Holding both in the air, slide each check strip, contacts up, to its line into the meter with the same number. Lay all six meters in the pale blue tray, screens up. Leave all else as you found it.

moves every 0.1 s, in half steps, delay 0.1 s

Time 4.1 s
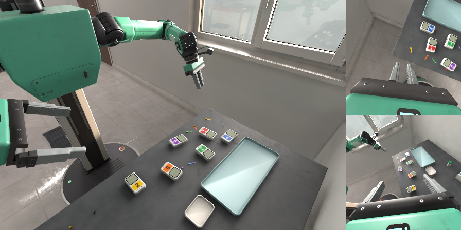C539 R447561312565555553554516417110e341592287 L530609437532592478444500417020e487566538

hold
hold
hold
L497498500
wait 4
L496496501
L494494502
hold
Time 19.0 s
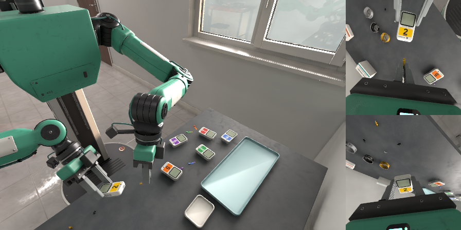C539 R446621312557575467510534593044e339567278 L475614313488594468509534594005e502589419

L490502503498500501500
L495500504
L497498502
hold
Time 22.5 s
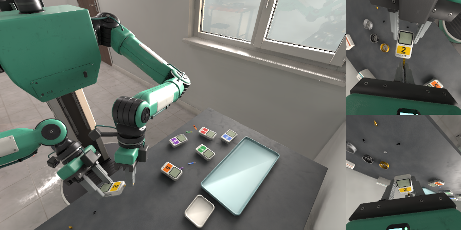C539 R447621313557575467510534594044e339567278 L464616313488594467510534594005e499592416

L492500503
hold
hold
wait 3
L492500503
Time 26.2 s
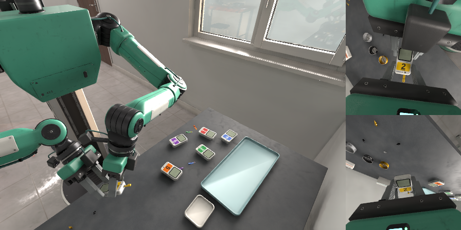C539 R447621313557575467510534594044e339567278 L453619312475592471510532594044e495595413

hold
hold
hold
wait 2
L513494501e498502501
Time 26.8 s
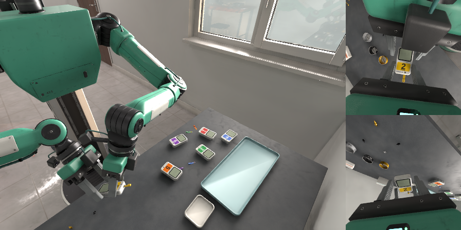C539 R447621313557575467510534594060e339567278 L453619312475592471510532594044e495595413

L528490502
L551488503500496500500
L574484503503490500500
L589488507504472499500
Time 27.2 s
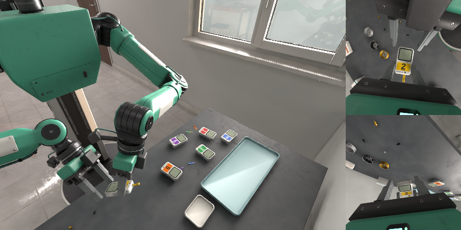C539 R446621313557575467510534594060e339567278 L462617311476592470507532594044e496594414

L600494512508452497500
L599500515508438497500
L589506514505430496500e510506520
L586510517502426496500e505512521
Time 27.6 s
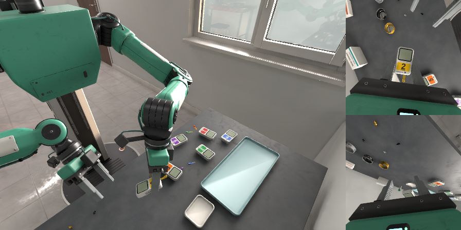C539 R447621313557575467510534594060e339567278 L483617314489594469471527592044e501591419

L583510516499426498500
L583510516496424501500
L582512518491426501500
L583510516488426504500
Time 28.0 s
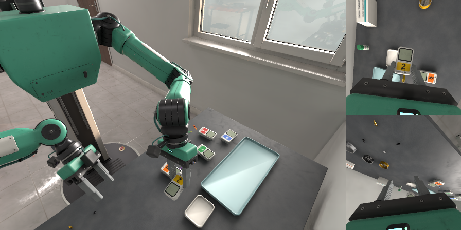C539 R447621313557575467510534594060e339567278 L502620317508594468425527561044e502593424

L583510516487426507500e494518512
L584512518485424511500e491520509
L586512517481424511500e493518507
L589510517479424512500e494516505
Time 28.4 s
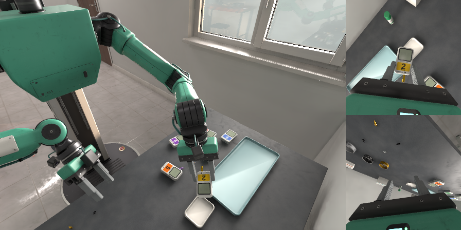C539 R447621313557575467510534594060e339567278 L521623320520592467403524507044e502597428

L589510517479424515500
L586512517477426516500
L586516517477428516500e504494502
L568528515481444511500e507492500
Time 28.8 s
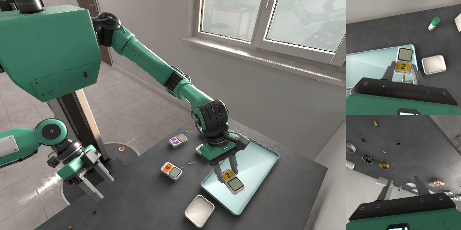C539 R447621313557575467510534594060e339567278 L541627324528590467414509450044e501600429

L546534509486462508500
L518532504492480503500
L504522502
L498510501
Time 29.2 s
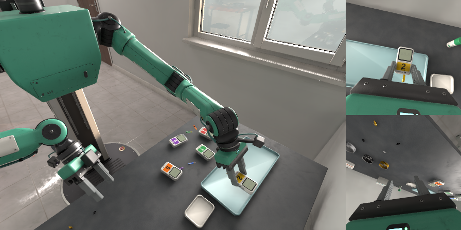C539 R447621313557575467510534594060e339567278 L550634326532589468429500429044e501600430

L498502501
hold
hold
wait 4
L495508506500502500500
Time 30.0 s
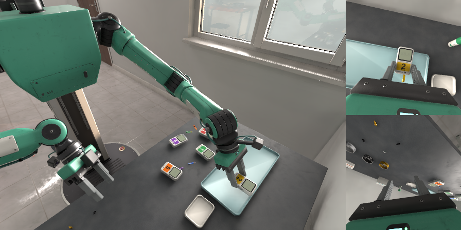C539 R447621313557575467510534594060e339567278 L550635325532589468429500429044e500600430

L491520509500504500500
L492526506
L497526502
L498522501
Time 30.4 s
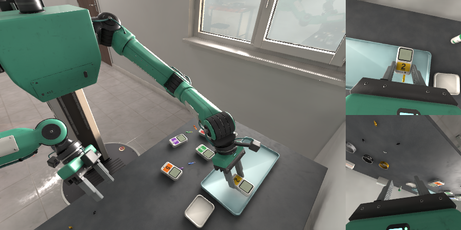C539 R447621313557575467510534594060e339567278 L549639326532589467428500431044e500602431

L498516501
L498508501
L498502501
hold
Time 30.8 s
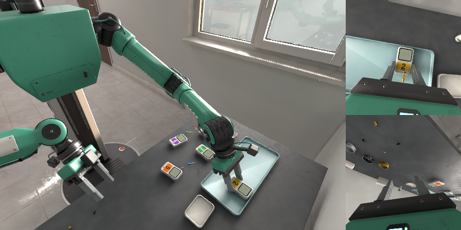C539 R447621313557575467510534594060e339567278 L549643326532589467428500431044e499603431

L498504501500500500510
L498504501500500500507
hold
hold
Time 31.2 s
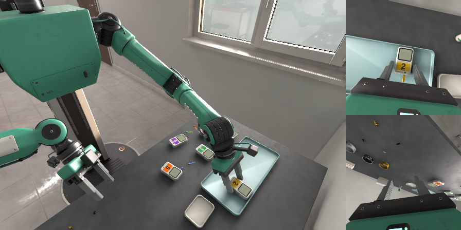C539 R447621313557575467510534594060e339567278 L549644326532589467428500431051e499604431

hold
hold
hold
R484502499 L500482503
R473508497502502499500 L499466506
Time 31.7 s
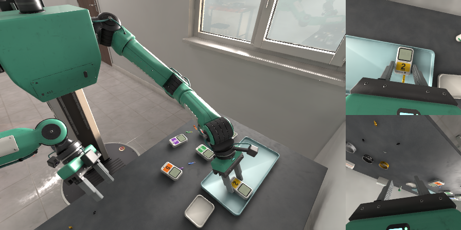C539 R446621313557575467510534594060e339567278 L549643326532589467428500431051e499604431

R477514502515516497500 L499444513503506500500
R493516510530532493500 L503432525506518498500
R514512529544548493500 L512442558516540496500
R532506548553560491500 L518464590525562494500e536474567
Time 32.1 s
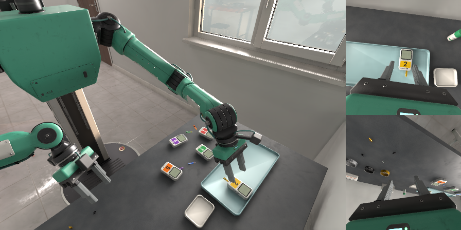C539 R443625314554579470527518595060e335570279 L549631330530590467421504439051e503600434

R543502556554566493500 L524482608524574495500e534476581
R546502553553568494460 L522496610522578499509e529476585
R556502546553568494460 L520500606518578504500e523474577
R567502538551570493465 L518500600513576508500e518476566
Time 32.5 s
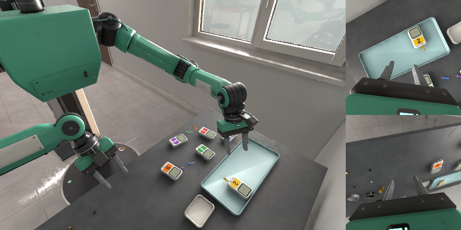C539 R453626325545587480570480569043e349580283 L554628353515594470401513491060e510594452

R576500537551572493500 L519500598507574513500e514478557
R577502538550570491500 L517502596502572516500
R579502537552570490500 L518502593496570518500
R577502535552572487500e554558557 L516504587491566521500
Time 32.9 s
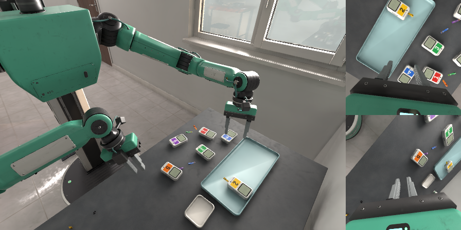C539 R470627333542590492591459511019e364591292 L559628374489595471411504546060e513589466

R576502534552572487500e547560562 L512518568490552517500
R576502534554568486500 L506534545493536510500
R573500533555566487500 L500534520496518505500
R573500533556566489500 L497524507
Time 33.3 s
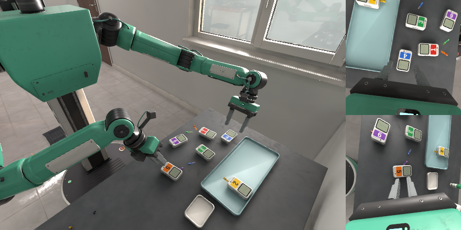C539 R487627341549587506575461447019e375603305 L561634387469591471432500573060e514588471

R575502535557564491500 L496512501
R572508535557558491500e535544576 L497504500
R556524526546546492500e522540568
R535538514529530496500e511530549
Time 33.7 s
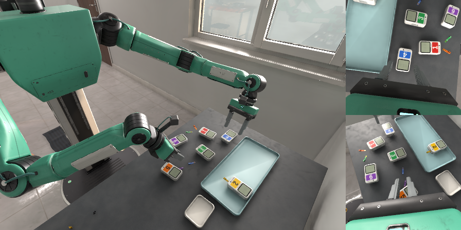C539 R505631350559578519536495407019e384615324 L561636387468590471432500574060e513589470

R515534504513514498500
R504524499503504498500
R499512498
hold
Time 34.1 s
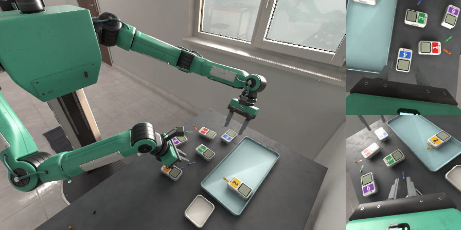C539 R507637350561577520530501405019e384618328 L561636387469590471432500574060e513589470

R497500500
hold
hold
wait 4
R494496499 L494496499
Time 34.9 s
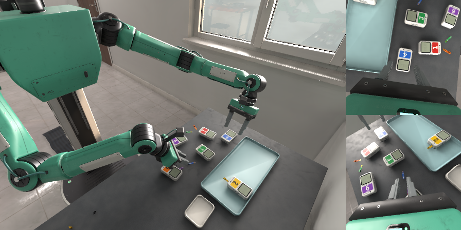C539 R507637350561577520531500405019e384618328 L561636387469590471432500574060e513589470

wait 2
L497498500
hold
R500500500 L497498500
R511506505 L496506501
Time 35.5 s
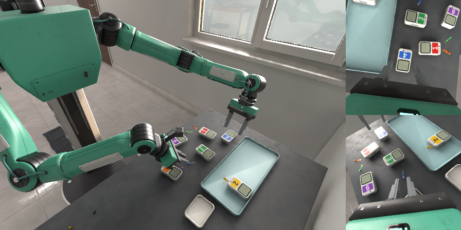C539 R507637350561577520531500405019e383618327 L561636387469590471432500574060e513589470

R524514510500502500500 L496516501
R524520510 L497522502
R517522507 L497522502
R507518503 L496518501
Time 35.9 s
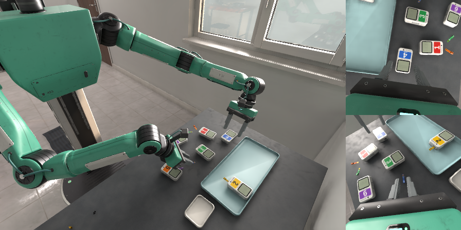C539 R511640352561577519530500405019e387617330 L561640387469590471432500574060e513590470

R498510501 L497512500
R496506501 L497506500
R497502500
hold
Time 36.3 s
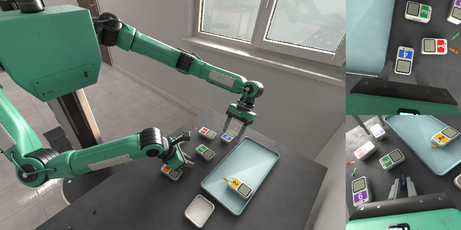C539 R512643352561577519530500405019e387618331 L561644387469590471432500574060e512591470

R497498500500500500481 L497498500500500500470
hold
hold
hold
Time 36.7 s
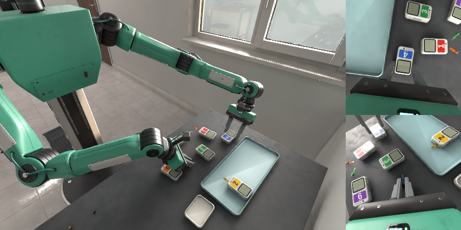C539 R512643352561577519530500405005e387618331 L561644387469590471432500574044e512591470

hold
hold
R498484501 L498482501
R497468500 L496464501500500497500
R498444497499496498500 L489442495499498496500
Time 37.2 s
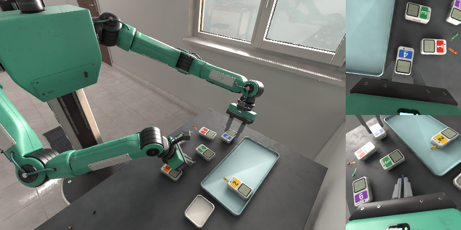C539 R513642352561577519530500405005e387617331 L561642387469591471432500573044e512591470

R495426489496490498500 L478428486500496493500
R485426466486470498500e511458457 L453432465498488484500e498498518
R478438442478448496500e503450443 L427450447500480476500e492512520
R473454428477438492500e497450441 L412468436497478472500
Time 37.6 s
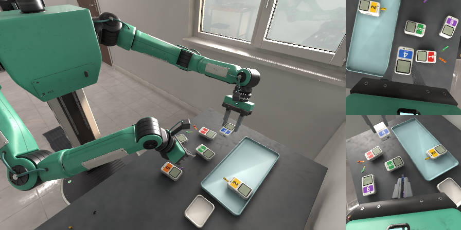C539 R511628347559578523545492411005e389612324 L553628382480593470428507569044e513588474

R472468427479436488500 L408478431493478473500
R474472430486436483500 L406484432488476479500
R477474438492438479500 L408486433485478486500
R483478453495448479500 L409486432481480491500
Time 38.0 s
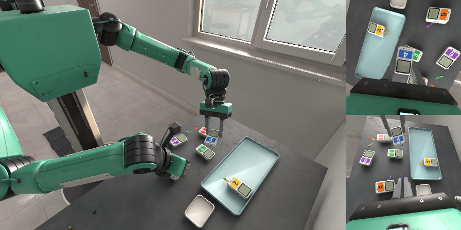C539 R505620329550576542582473449005e386600310 L531624365505592462418526552044e510594475

R489484471497462482500 L410486434479480495500
R496492495500478490500 L423486445482484498500e480538462
R503494510499492496500 L437488457486488501500
R502496513 L457492472490492500500
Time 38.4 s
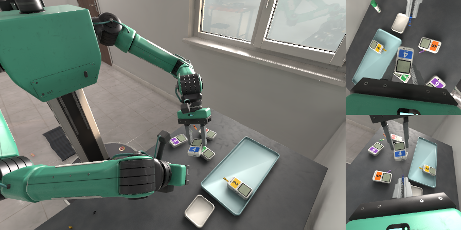C539 R504619326547572551588466466005e387598309 L516622353512587453414533538044e507600469

R500498507 L474494482493496500500
L486496491
hold
L497498500
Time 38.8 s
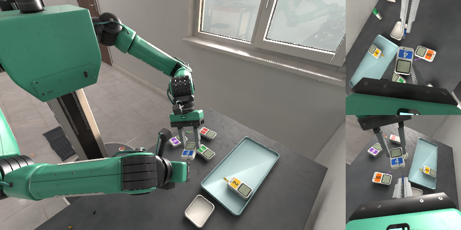C539 R505619328548572550588466466005e387598310 L512621350514585449413534534044e506603466

R497498502
L497496500
hold
hold
hold
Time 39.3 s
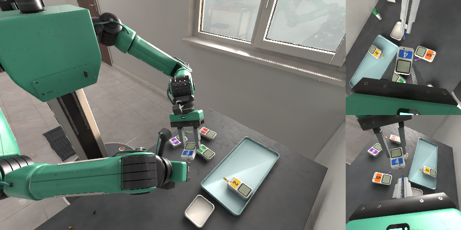C539 R505619328548572550588466466005e387598310 L512621350514585449413534534044e506603466

R498498504
R497498507
R497498512
R497498512
R498498511
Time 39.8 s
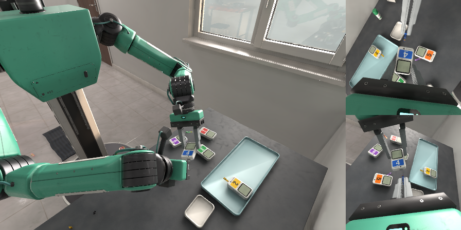C539 R505619330548572550588466466005e387599310 L512621350514585449413534534044e506603466

R497498510
hold
hold
R498498501
hold
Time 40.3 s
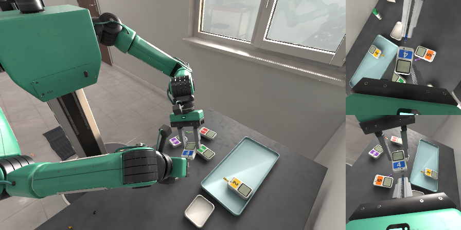C539 R505619331548572550588466466005e387599311 L512621350514585449413534534044e506603466

hold
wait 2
R498498504
R500496507
R501496509
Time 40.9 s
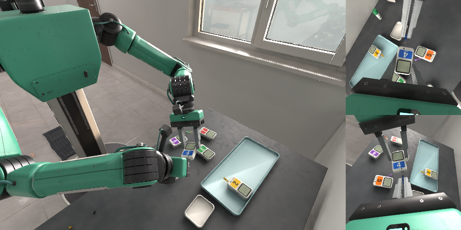C539 R505619331548572550588466466005e388599311 L512621350514585449413534534044e506603466

R500498507
R500498507
R501498509
R500498507
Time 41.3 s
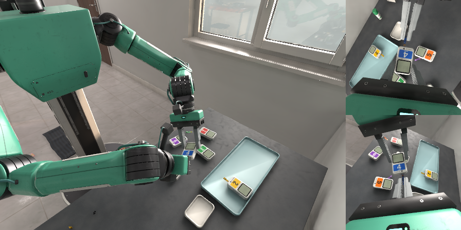C539 R506619333548572550588466466005e388599311 L512621350514585449413534534044e506603466

R499498506
R499498506
hold
hold
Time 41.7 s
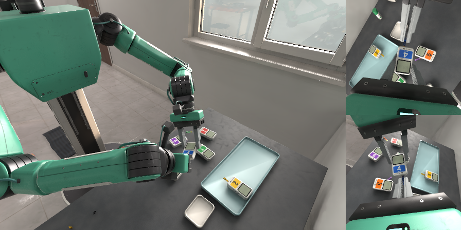C539 R507619334548572550588466466005e389599312 L512621350514585450413534534044e506603466

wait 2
R499498506
R500498510
R501498512
R501498512
